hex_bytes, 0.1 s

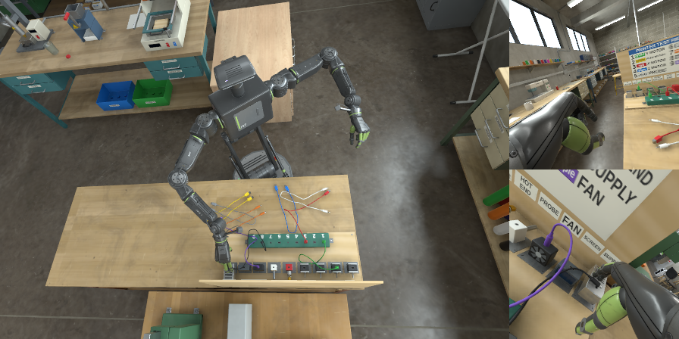R -337 1423 195, 2 99 -15, 7 -16 -99, 90, tips 15 -6 125, 24 99 125, 7 99 125, -10 40 66, -21 40 60. L 332 1264 731, -18 79 -59, -43 48 77, 13, tips 15 -27 124, 15 -67 126, 6 -43 74, -10 -40 66, -22 -39 59. Base. Camera 1492, -13 89 44, 99 15 0

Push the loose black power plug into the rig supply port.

80480E7BA800800800112800800800800800800800800800800800800800800800800800800800800800DF3800800800800800800800800800800800800800800800800800800
